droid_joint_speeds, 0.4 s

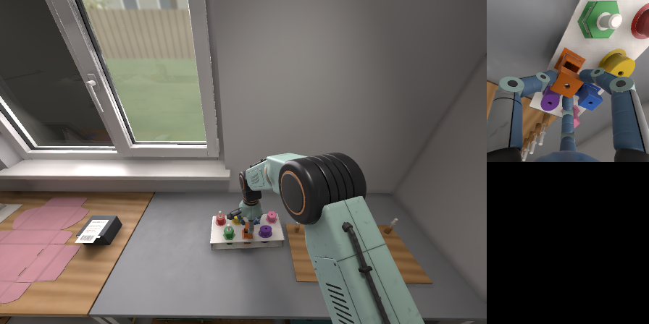R joints -20 45 84 -1 46 17, 536 205 127, 0 1 -100, 100 8 0, 37, tips 0 -26 146, 24 13 146, -24 14 146. Torso joints 310. Base. Camera 57 214 799, 81 3 -58, 4 -100 0

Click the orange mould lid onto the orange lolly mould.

[-0.04, 0.04, -0.03, -0.01, -0.01, 0.04, 0.84, 0.000, 0.000, 0.000, 0.000, 0.000, 0.000, 0.000, 0.000, 0.000, 0.000, 0.000, 0.000, 0.000]
